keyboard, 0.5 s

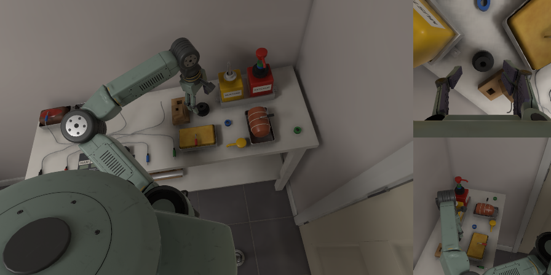R -148 761 520, 0 100 0, -57 0 -82, 82. Base. Camera 837, -14 90 42, 99 16 0

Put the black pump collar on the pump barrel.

> a1 f31 s3
